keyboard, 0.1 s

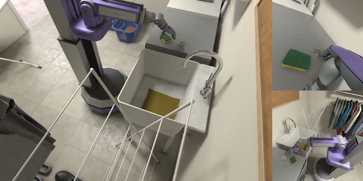R 259 881 1112, -3 100 8, 97 1 23, 89, tips 15 -5 122, 21 99 120, 4 100 123, -12 101 119, -29 98 100. Camera 1261, 0 84 55, 100 0 0

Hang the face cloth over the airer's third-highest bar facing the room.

> a2 f1 s20 e4
